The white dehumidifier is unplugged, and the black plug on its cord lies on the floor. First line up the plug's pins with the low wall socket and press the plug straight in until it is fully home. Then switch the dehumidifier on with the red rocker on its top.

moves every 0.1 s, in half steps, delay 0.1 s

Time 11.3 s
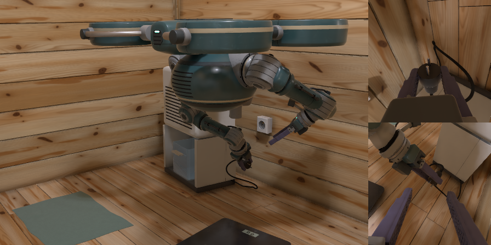C515 R585626648432563538546495589056e606575574 L565656666532568566444570455034e505600659

R502508498482526523500 L537444470500456437500
R502510500482526525500 L537444470498460435500
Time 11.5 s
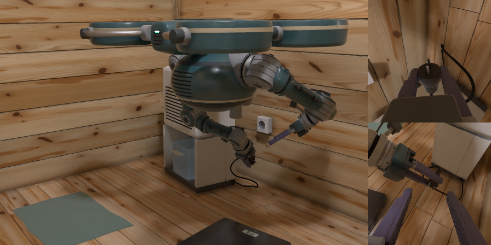C515 R585626648431560541554504584056e606576574 L569651663535561571467579448034e507601653

R499514504482524525500 L537448472498462435500
R488526510482524525500 L532454475499468443500
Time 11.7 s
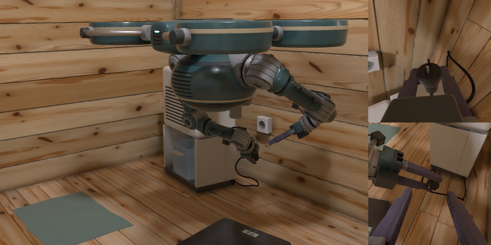C515 R585627648430556543560514579056e605578574 L572645660537554576492583445034e509602648

R475538518482522523500 L524466479499478455500
R461546526489514516500 L512480488498488473500
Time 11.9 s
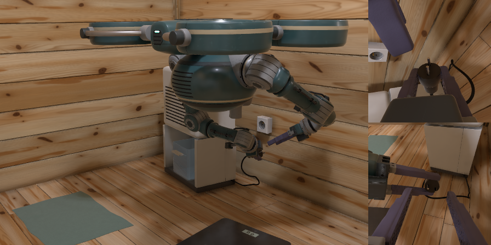C515 R584630649428553545564524573056e603580576 L576641658538547580513583445034e511603644

R454546531495506507500
R457536529
